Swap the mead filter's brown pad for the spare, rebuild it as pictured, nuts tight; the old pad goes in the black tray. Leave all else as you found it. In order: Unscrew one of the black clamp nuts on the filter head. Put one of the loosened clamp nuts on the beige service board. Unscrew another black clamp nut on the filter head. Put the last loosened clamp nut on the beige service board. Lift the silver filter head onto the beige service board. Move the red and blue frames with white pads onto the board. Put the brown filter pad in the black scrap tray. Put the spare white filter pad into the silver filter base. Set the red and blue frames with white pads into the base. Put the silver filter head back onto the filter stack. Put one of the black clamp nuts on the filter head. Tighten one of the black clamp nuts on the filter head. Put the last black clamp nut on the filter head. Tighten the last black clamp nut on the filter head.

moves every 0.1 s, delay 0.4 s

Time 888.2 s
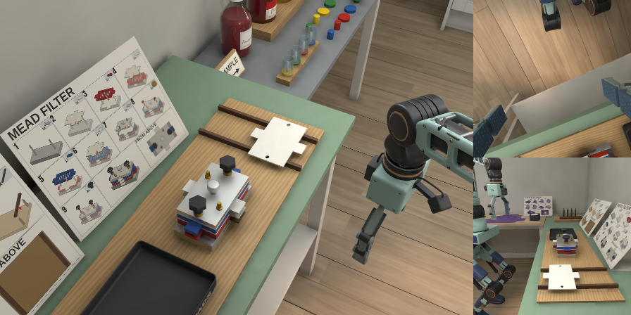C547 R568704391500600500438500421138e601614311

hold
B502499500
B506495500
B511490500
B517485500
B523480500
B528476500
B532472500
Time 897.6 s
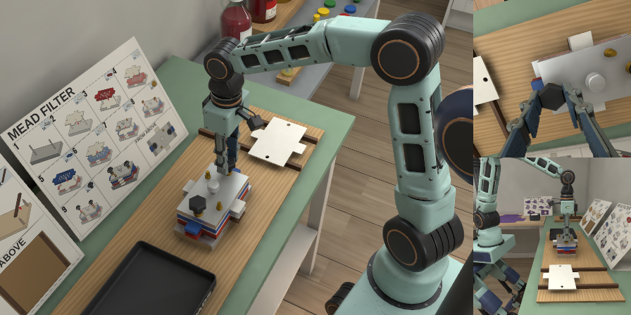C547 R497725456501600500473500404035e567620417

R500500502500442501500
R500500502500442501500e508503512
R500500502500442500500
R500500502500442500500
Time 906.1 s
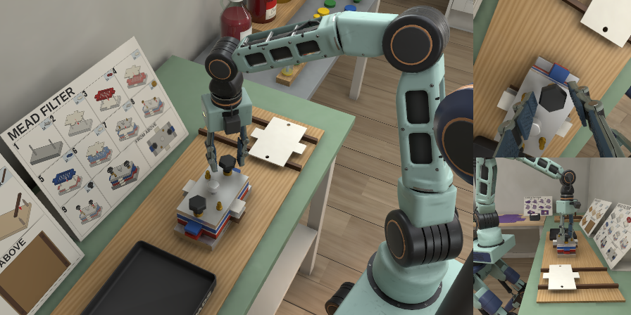C547 R497725456500600500600500506052e572621423

R500500500500558500500
R500500499500558500500
R500500500500558500500
R500500500499558500500
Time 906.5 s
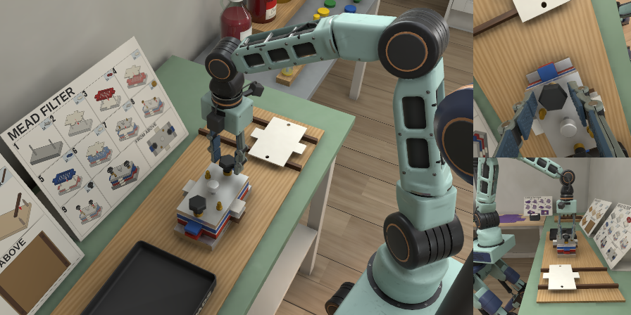C547 R497725456500600500567500426052e569620419

R500500500500558501500
R500500500500558500500
R500500500500558500500e498499498
R500500500500559500500
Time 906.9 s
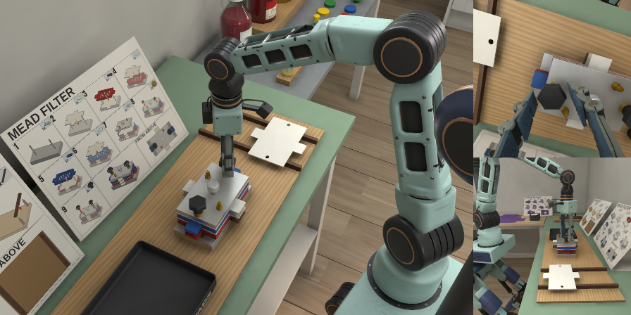C547 R497725456500600500484500401052e567620416

R500500500500558500500
R500500499500558501500
R500500500500558501500
R500500500499558500500
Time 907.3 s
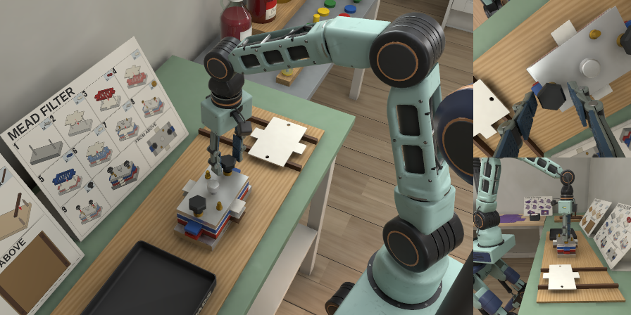C547 R497725456500600500413500451052e565619414

R499500500499559500500
R500500500500558500500
R500500500500554500460
R500500500500534500460
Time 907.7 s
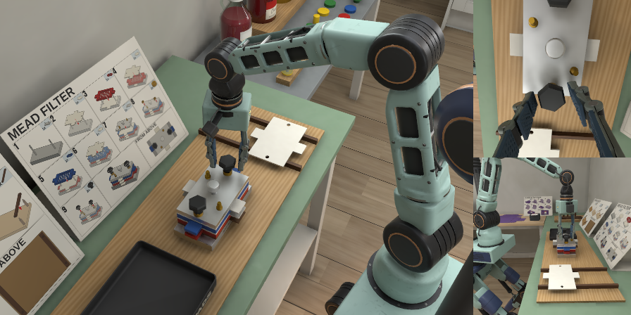C547 R497725456500600500407500537052e564619411

R500500500500511500460
R500500500500501500461
R500500501500500500500
hold
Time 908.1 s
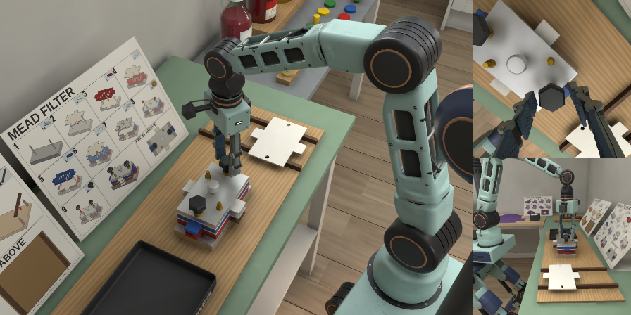C547 R497725456500600500464500593045e563619410

R500500500500496500500
R500500500500475500500
R500500501500453500500
R500500501500443500500
